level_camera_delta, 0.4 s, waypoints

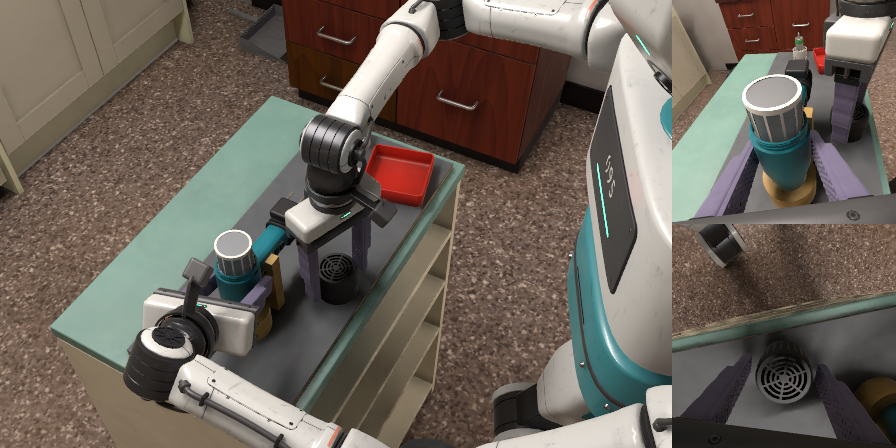R -27 897 688, 0 100 0, -77 -1 -64, 77. L -155 835 632, 20 55 81, 97 1 -24, 59. Base. Camera 1721, -2 75 66, 100 3 0

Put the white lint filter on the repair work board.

R499438499498505502500 L500500499501500499490 B500500500
